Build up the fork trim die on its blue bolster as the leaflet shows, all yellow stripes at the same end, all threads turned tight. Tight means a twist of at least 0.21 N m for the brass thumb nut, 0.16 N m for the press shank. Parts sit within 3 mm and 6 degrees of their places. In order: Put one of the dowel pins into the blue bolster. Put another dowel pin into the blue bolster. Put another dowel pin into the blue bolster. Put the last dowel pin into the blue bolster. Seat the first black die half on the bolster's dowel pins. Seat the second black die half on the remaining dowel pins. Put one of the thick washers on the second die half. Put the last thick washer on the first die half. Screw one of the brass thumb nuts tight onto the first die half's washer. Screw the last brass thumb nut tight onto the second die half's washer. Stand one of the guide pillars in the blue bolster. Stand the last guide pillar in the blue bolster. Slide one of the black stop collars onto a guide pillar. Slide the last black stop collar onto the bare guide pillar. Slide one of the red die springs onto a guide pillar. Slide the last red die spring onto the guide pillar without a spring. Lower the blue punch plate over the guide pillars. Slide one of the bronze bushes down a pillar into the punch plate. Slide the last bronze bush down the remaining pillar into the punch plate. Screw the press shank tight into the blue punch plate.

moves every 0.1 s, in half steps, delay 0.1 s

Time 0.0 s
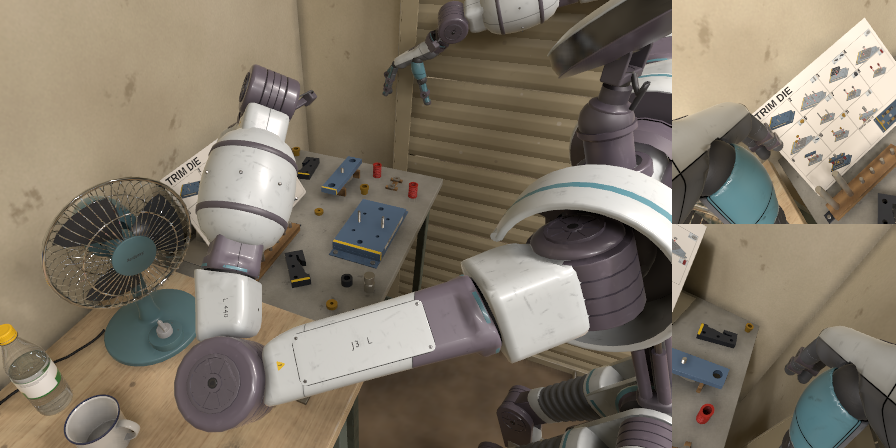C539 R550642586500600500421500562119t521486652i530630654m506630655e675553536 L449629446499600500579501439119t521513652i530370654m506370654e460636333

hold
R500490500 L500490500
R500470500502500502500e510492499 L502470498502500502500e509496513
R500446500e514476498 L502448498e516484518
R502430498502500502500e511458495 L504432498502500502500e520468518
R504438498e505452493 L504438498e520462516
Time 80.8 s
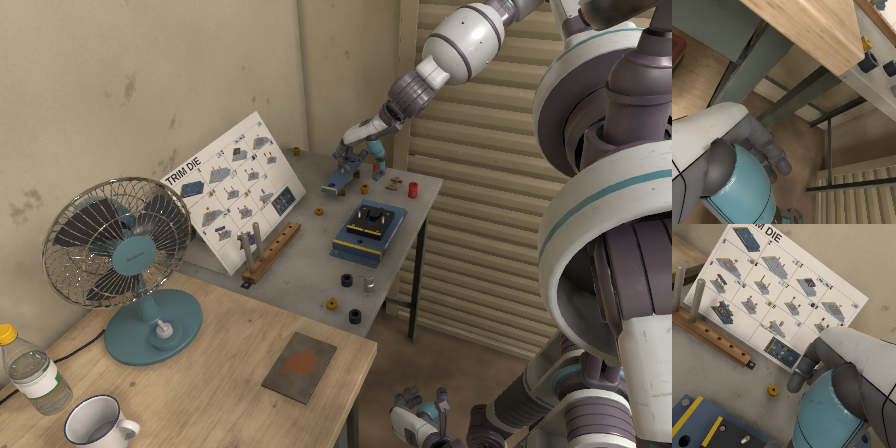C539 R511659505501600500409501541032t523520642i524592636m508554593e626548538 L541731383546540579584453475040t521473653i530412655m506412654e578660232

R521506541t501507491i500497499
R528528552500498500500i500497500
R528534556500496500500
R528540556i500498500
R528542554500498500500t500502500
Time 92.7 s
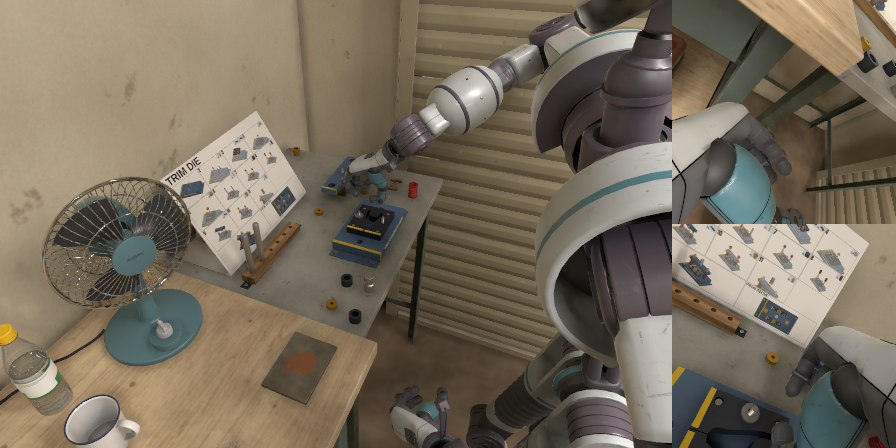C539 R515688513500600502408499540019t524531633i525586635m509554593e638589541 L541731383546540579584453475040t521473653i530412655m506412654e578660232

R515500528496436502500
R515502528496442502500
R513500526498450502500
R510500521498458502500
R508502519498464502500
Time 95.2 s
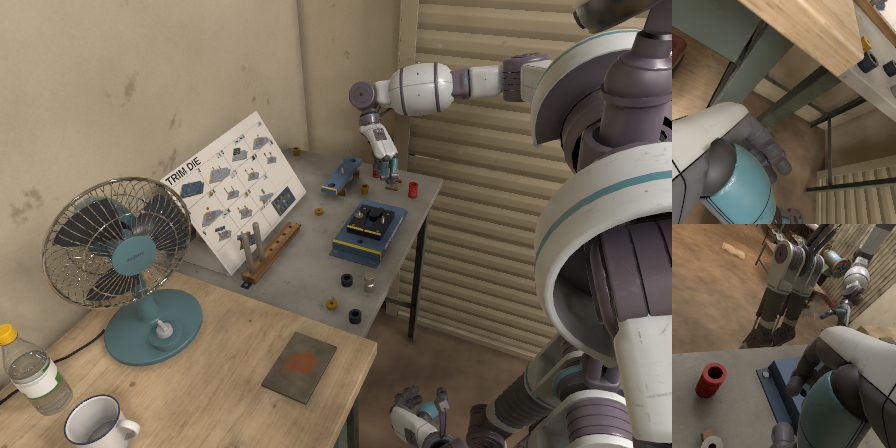C539 R531692543500600496542497409019t524531633i525586635m509554593e618616539 L541731383546540579584453475040t521473653i530412655m506412654e578660232

R515510530504430496500
R515512528504432496500e466496502
R515512528504434496500e471476509
R513512528504436496500e479468510
R513514524504444496500e487478507
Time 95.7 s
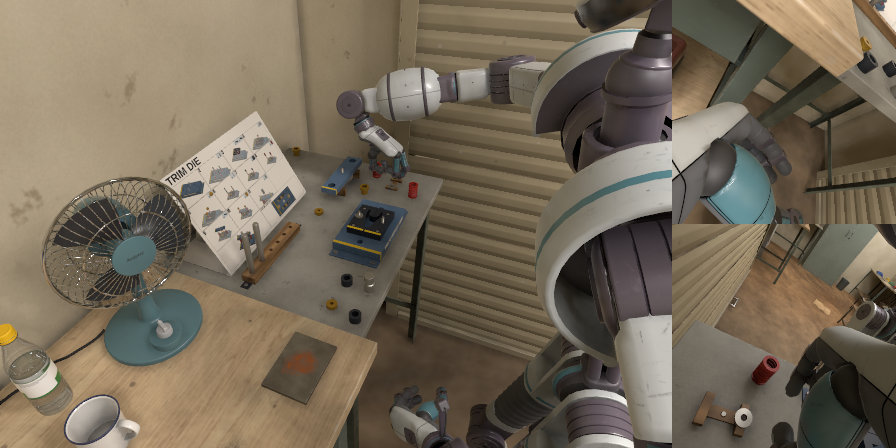C539 R535695551503600497588496454019t524531633i525586635m509554593e611614540 L541731383546540579584453475040t521473653i530412655m506412654e578660232

R510514519504456498500e496488504
R509526513504472498500
R505536507502486498500
R500532504
R500526502
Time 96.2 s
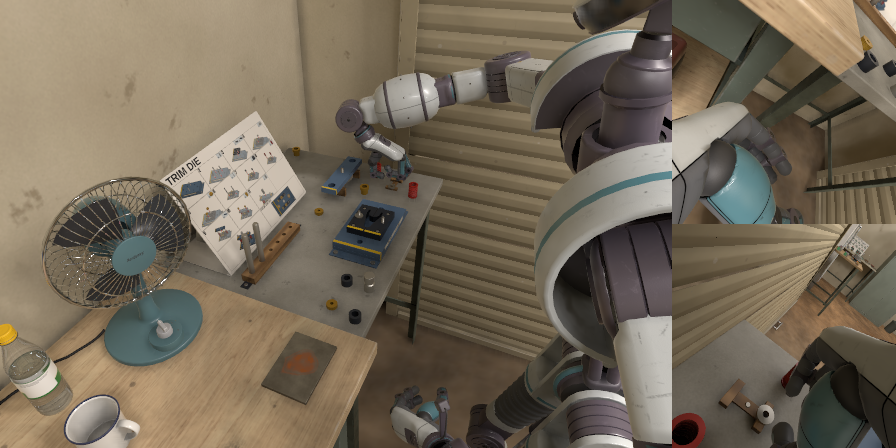C539 R536701554504600499595496470019t524531633i525586635m509554593e609614540 L541731383546540579584453475040t521473653i530412655m506412654e578660232

hold
hold
hold
hold
R504506504i500499500
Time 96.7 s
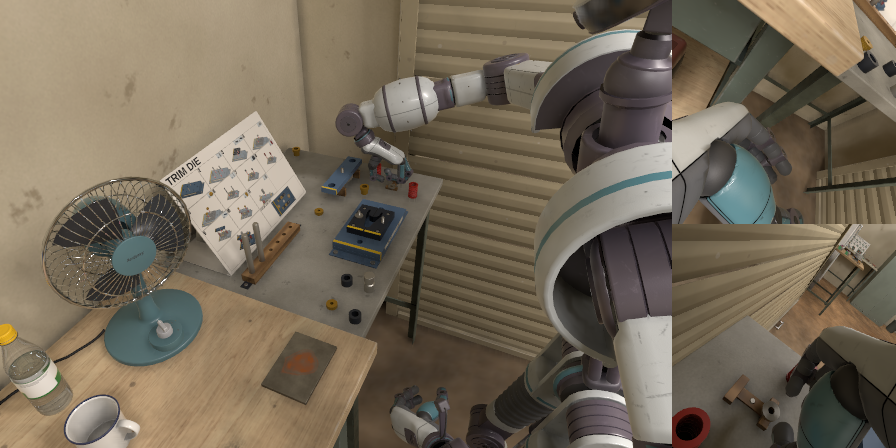C539 R536703553504600499595496470019t524531633i525586635m509554593e609615540 L541731383546540579584453475040t521473653i530412655m506412654e578660232

R507510509t500503499i500497499m500500499
R509518509500500502500t500501500i500498500m500501500
R505524507t500502499i500498499m500500499
R504524502t499500500i500501500m500500501
R500516500t499500500
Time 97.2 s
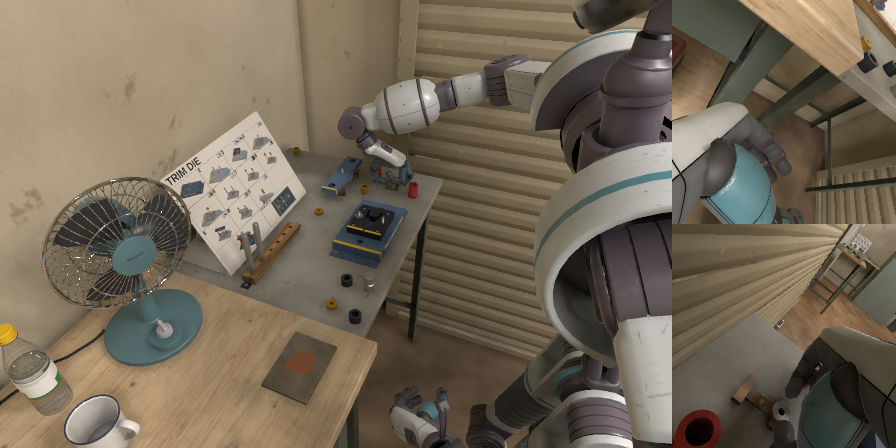C539 R538708555503600499595497470015t524533633i526583635m509554592e609616539 L541731383546540579584453475040t521473653i530412655m506412654e578660232

R500508500t500499500
hold
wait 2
Rt500503500i500497500
Rt500504500i500496500
Ri500496500
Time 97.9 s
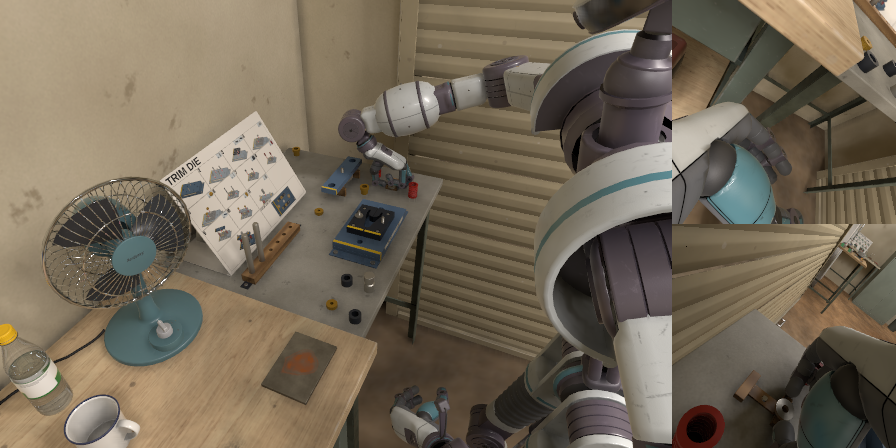C539 R538709555503600499595497470015t524533633i526583635m509554593e609617539 L541731383546540579584453475040t521473653i530412655m506412654e578660232

Rt500503500i500496500
Ri501496500
Rt500502500i501496500
Rt500502500i501496500
Rt500503500i500496500
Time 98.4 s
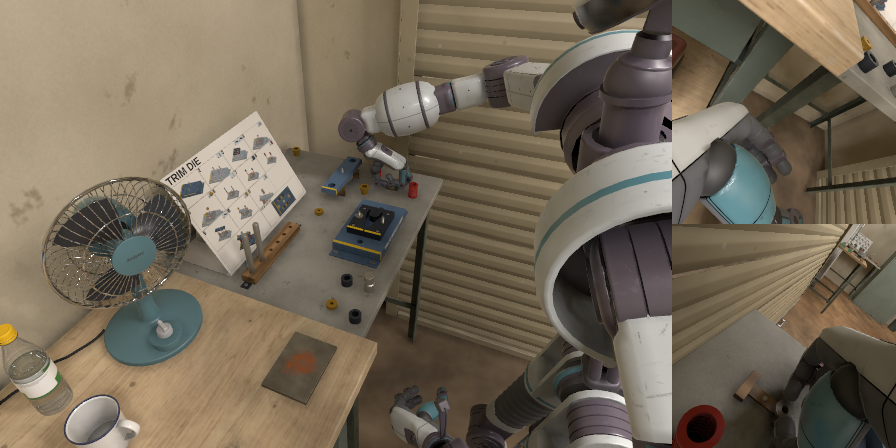C539 R538709555503600499595497470007t524538633i527577635m509554593e609617539 L541731383546540579584453475040t521473653i530412655m506412654e578660232

Ri500496500
Rt500499500i500499500m500500499
Rt500502498i500497498m500500497
Rt501504497i501496497m500499496
R500494500m500500496
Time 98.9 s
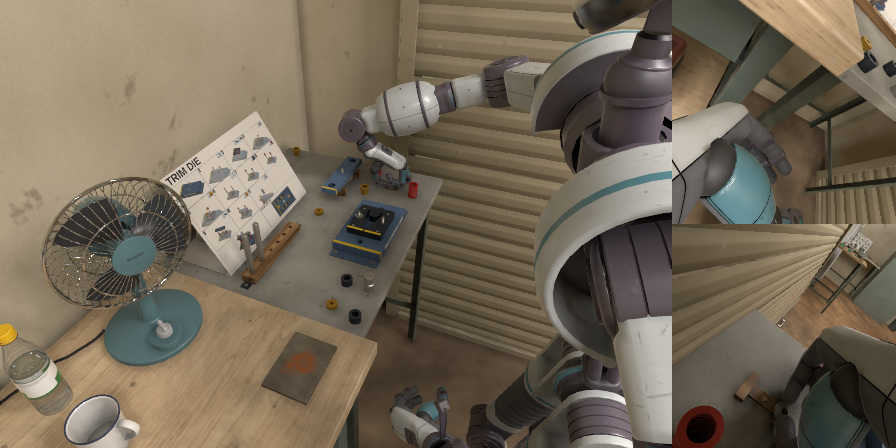C539 R538709555503600499595497470006t524538633i527575635m509554591e609617539 L541731383546540579584453475040t521473653i530412655m506412654e578660232

R500482498t500506498i501494498m500500496
R496468483500504500500m500500496
R491458457500512500500m500500496
R486454430500518500500m500500496
R482456413498524500500m500500496
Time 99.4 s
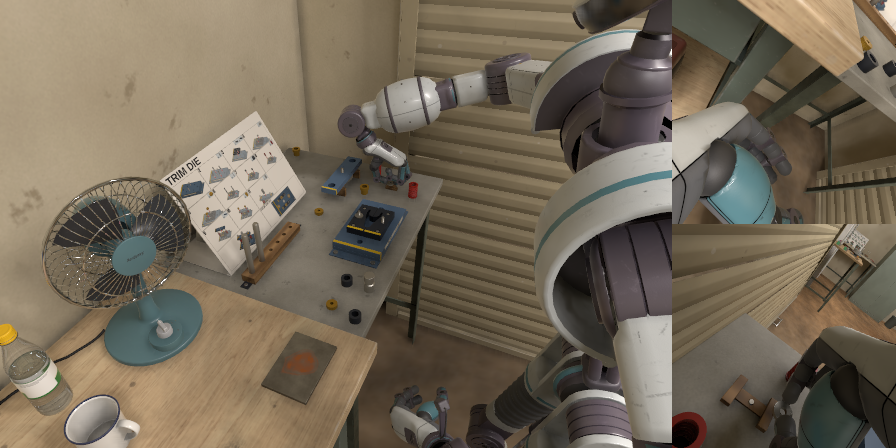C539 R536702549503600500594497465005t524538633i527574635m509554585e611614540 L541731383546540579584453475040t521473653i530412655m506412654e578660232

R481462403498528500500
R480468399498528498500m500500497
R478474397498528500500e494502499
R478480397496530500500m500501498e492504499
R480482397496530500500e494506497
